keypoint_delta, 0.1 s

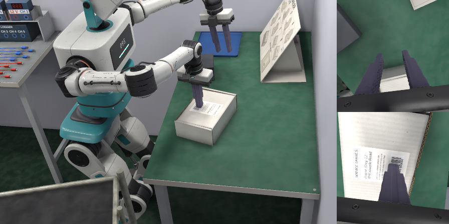R 0 1030 1352, 4 100 6, -87 1 49, 0. L 121 916 1561, 15 98 -9, 86 -18 -48, 40. Base. Camera 1118, -7 61 79, 99 12 0

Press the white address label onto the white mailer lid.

R500506500501500498493500503 L500501500 B500500500
